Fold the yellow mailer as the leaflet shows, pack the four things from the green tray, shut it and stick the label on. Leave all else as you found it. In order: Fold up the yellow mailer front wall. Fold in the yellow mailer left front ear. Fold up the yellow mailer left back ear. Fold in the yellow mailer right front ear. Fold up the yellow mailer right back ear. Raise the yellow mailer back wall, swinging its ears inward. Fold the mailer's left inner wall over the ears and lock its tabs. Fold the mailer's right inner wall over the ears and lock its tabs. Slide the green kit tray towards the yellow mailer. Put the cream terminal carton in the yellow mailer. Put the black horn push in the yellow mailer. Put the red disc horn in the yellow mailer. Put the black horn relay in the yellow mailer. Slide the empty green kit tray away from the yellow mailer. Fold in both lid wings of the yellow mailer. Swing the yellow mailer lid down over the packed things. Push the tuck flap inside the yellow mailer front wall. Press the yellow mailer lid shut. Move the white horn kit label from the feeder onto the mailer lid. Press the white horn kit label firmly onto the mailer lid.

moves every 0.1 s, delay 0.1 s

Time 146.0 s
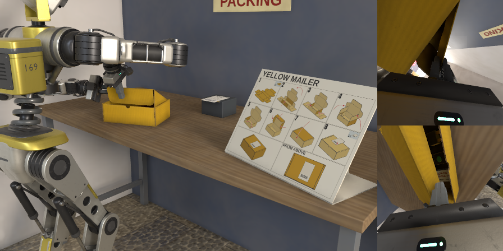C516 R429580627514592537467539414000e487531576 L422575641595504471515409539006e299573643

R495482486496501501500
R498468492495500502500
R504467504495500502500 L499503497
R513477515494500502500
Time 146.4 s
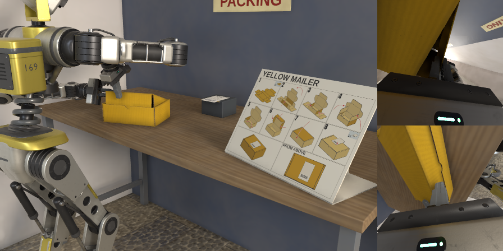C516 R428576622512594531466533412000e487528577 L422578640595503470512406531006e299575640

R519491520494500502500 L499502498500500499514
R519507519494500503500 L499501499
R515517514495500502500 L497499501
R508514508497500501500 L485498506
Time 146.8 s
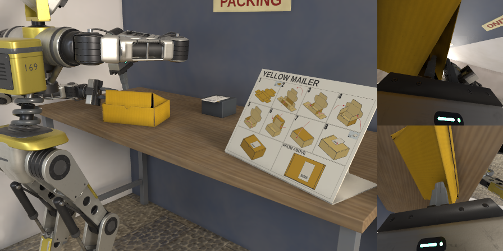C516 R434571629509597522464524410000e488526576 L421578640595502470512405530020e299576639

R503507503 L469498512e478497486
R500508499e501501499 L457499517e473499476
R499513497e501503498 L455500518500500500503e475500472
R498517496 L468498514e485499482
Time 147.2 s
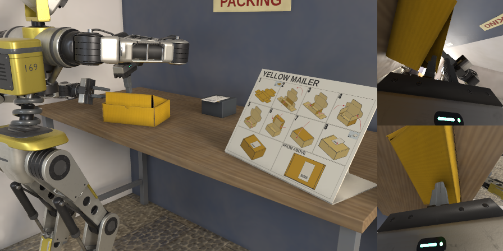C516 R436576631508598519464521409000e488527575 L410578644595502470512405530020e291575633

R498521495 L485496509500500500505
R498519497 L495494508499500502500
R499516498 L498494508497498504503
R499512499 L502495509495495509500
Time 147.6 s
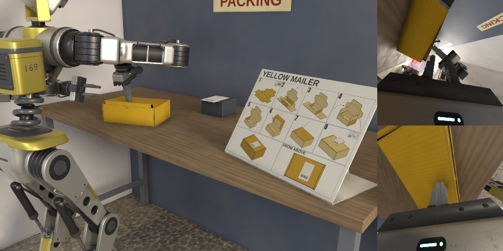C516 R436583630508598520464521409000e488531574 L401576649595503470513406531025e286573630

R500508499 L506498508492493515500
R500504499 L508499508491492517500
R500500499 L509500507490491517505
R500490499 L509500507490491517500
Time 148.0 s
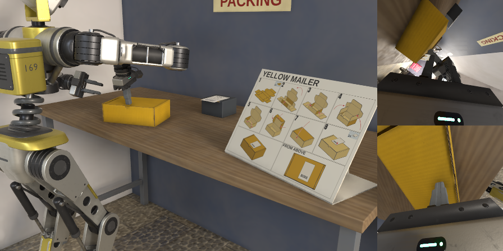C516 R436586629508598520464521409000e488533574 L403575653596519478527413542028e283564639

R503478499 L508500506490491517503
R517468495 L508500505490491517500
R530466489 L508501505490490517500
R531471488 L509501505490490518500
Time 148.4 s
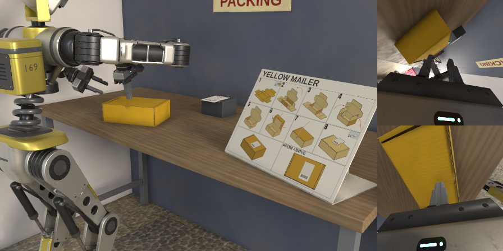C516 R438578628508598519464521409000e490529572 L407575655591540486540429557036e286554650

R524479490 L509501505490490518505
R515487494 L508500506490490517500
R507494497 L507501505490491517500
R502498499 L507501504490491517500
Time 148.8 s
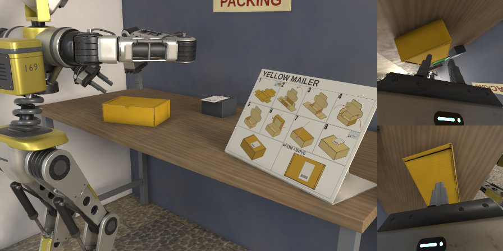C516 R449569624508598520464521409000e494524561 L410575657579560491547449572041e296554656

L508500504490491517505
L508500503490491517500
L507500503491491517500
L506500503491491517500
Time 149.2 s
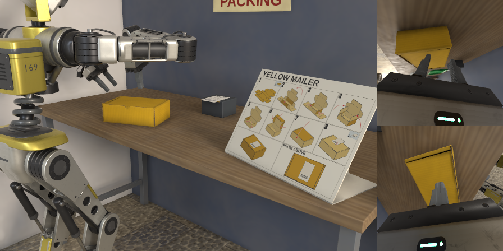C516 R449568624508598520464521409000e494524561 L414575659563577490546473584046e310553663

L506499503491492517504
L506499502492493514500
L505499501494495510500
R500500500 L502500501496497506500
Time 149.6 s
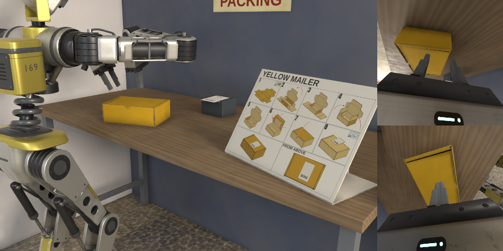C516 R449568624508598520464521409000e494524561 L416575660546588487541492591050e324550667

L501500501498498503500
hold
hold
hold
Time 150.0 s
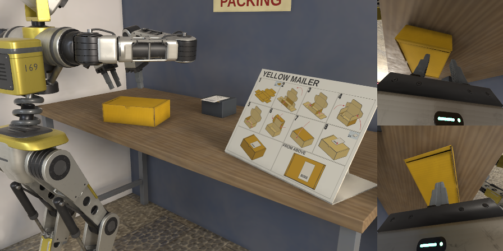C516 R449568624508598520464521409000e494524561 L417575660539591484537500593050e327549667

R522501505504502498500
R544501510509504495510
R555501512514506492508
R555500513517507490503e506502464
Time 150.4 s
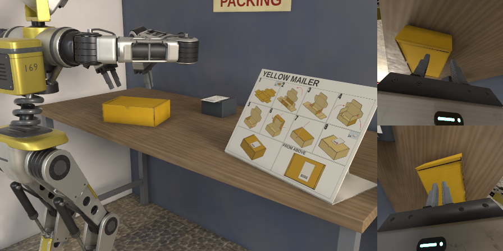C516 R461569626514595527462531413009e496524555 L417575661539591484537500593050e327549667

R554500513519507489500e503502467
R554500513519508489507e502503469
R554502512519508489500
R553504512519508488507
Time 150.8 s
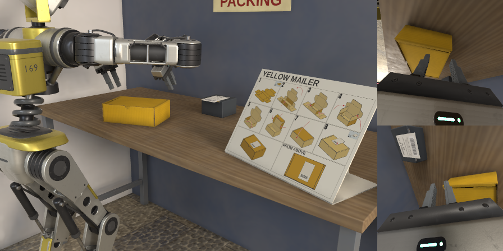C516 R482569631530583546460555427020e498525541 L417575661539591484537500593050e327549667

R551510511519508488500
R549513511519508489500
R540513509516506491500 L500500500
R530511506512504493500
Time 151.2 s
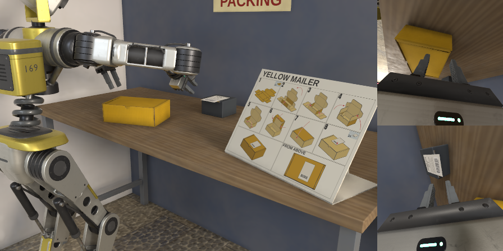C516 R507573636551559563465581453027e497530533 L417575661540591484537500593050e327549667

R517507504507503496500
R508504502504502498500
hold
R501500500
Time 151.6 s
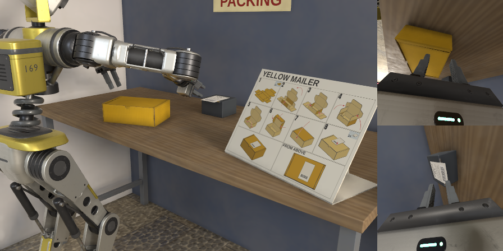C516 R513576637556550566468587462027e496534532 L417575660539591484537500593050e327549667

hold
hold
R504512506
R508523512500501500500
R510527516
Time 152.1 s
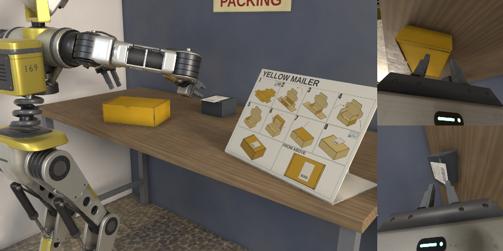C516 R514577638556550566468587462027e496534533 L417575660540591484537500593050e327549667

R513522517500501500500
R516514520500502500500
R518506521
R513500515
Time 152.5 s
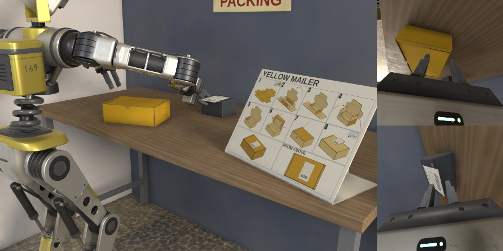C516 R520587646557550565467587463027e495540541 L417575660539591484537500593050e327549667

R506497506500500500473
R501496501
R502494503
R500499501
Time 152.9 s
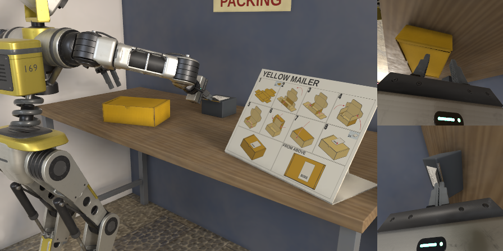C516 R523585649558550565467587463000e495540544 L417574660540591484537500593050e327549667

R500497500
R502490502498500502500
R506483505495500504500e502484508
R510475510492500506500e502478514
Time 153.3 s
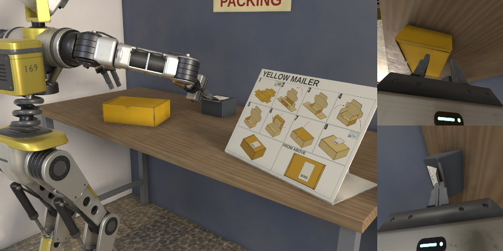C516 R523585650557550565467586462000e496538545 L417575660539591484537500593050e327549667

R512471514490500508500e501477521
R513466516490500509500e499477523
R509463514490500509500e498477524
R488468505493497507500e499481511 Le500499501
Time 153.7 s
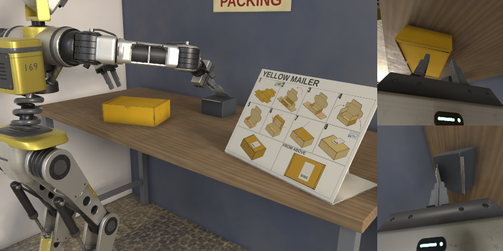C516 R529572655551565557457576451000e496529553 L417575661539591484537500593050e327549667

R465476495495494503500
R454483490497494501500
R451492489497494502500
R450496490498493502500
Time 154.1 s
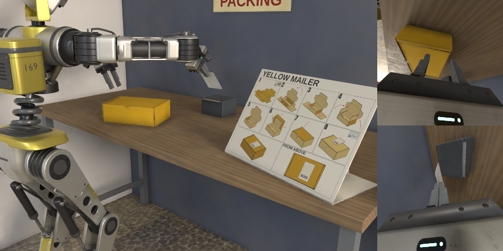C516 R517560655543573554456569442000e496523553 L417575660539591484537500593050e327548667

R450499488498493502500
R449501488497494502500
R449502489497494502500
R449501490497493502500e500496505
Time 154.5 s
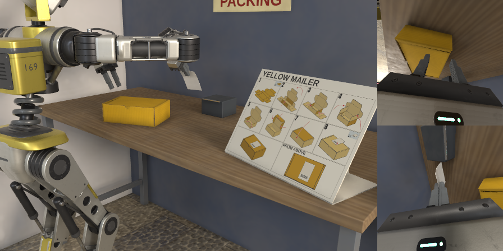C516 R496559650536576555460565436000e497522551 L417575660539591484537500593050e327549667

R450501489497493502500e499496506
R450501489497493502500e497495511
R449501489497493502500
R449501489497494502500
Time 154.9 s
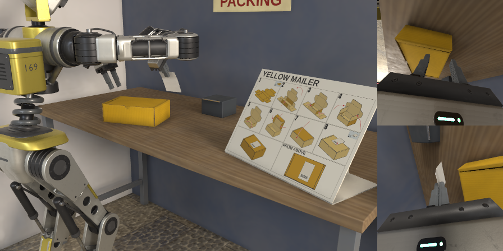C516 R474559646528579555466562429000e496521554 L417575660539591484537500593050e327549668

R452501489498494502500
R460500491498494501500
R469500493498496501500
R481500496499498501500
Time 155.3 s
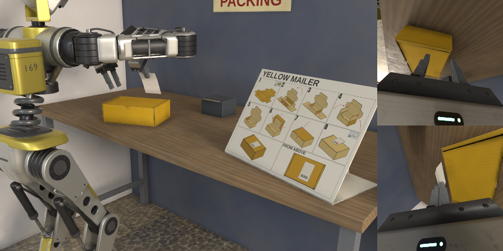C516 R454560641521581555471559424000e494520562 L417575660539591484537500593050e327549668

R491501499
R497500500500499500500
R499500500
hold
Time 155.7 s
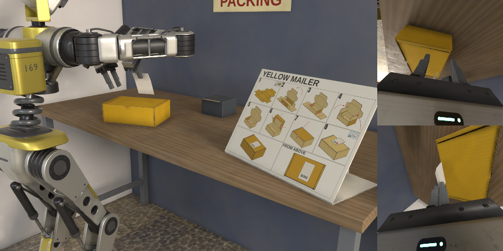C516 R448560640520582554472558423000e493520565 L417575660539591484537500593050e327549668

hold
R500509500
R500518500
R500518499
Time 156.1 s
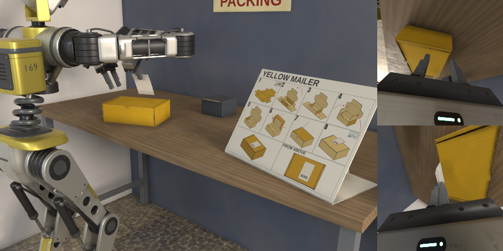C516 R448562640520582554473558423000e493520565 L417575660539591484537500593050e327549668

R499513496 L503500499500500500488
R497512490501500500500 L518501492
R495514485503500499500 L535502486500499500486
R495517483505500498500 L544502483
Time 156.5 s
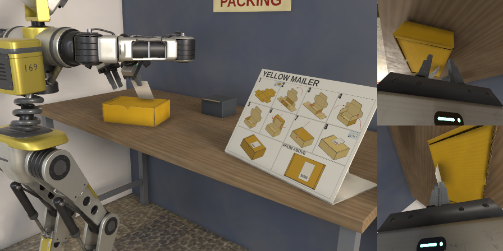C516 R447568638520581555473558423000e494524564 L420575659540590484537500593038e330549667

R495520484506500498500 L545502482501499500488
R496521488507500498500 L545503482501499500500
R497520491507500498500 L544505482500499500487
R497519494506500498500e499513496 L539513483500499500500
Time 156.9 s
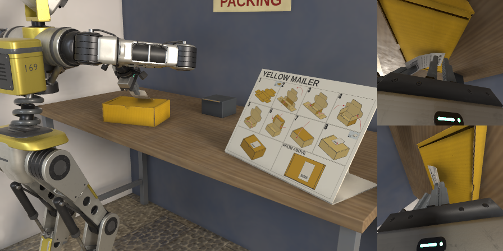C516 R445577632522575563475567430000e494531560 L442576650539591485535500594000e349549665

R498517497504500498500 L533521484
R499510499502500499500 L519521489500499499500
L506516495
L499511499
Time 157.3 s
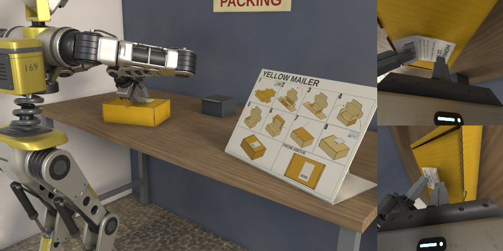C516 R445583630524571567476571433000e494535558 L453584645540591486534500594000e361550659

R500500500500500500518 L499508500
L499507500
hold
hold
